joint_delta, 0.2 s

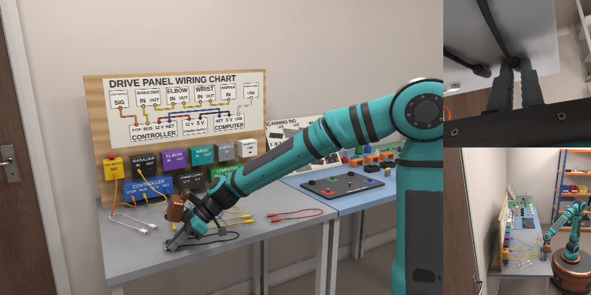R joints -48 -1 125 64 35 -92, 405 550 16, -2 74 -67, -100 -4 0, 10. Camera -416 562 517, 95 -20 -24, -22 -98 -4

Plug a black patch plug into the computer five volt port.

R500500500500500500490
